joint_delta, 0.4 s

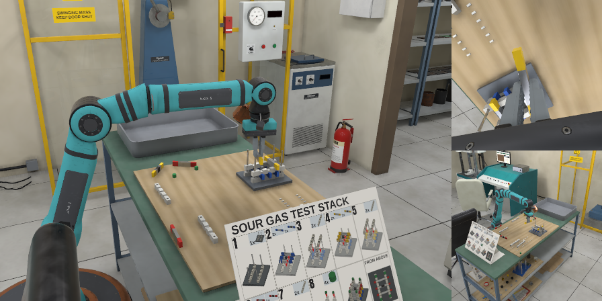R joints -39 13 76 0 91 -85, 630 460 172, 0 -1 -100, -83 -56 0, 9. Base. Camera 1065 -829 758, -37 84 -39, 92 40 1

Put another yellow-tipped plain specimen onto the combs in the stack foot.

R434537462501498428491 B500500500
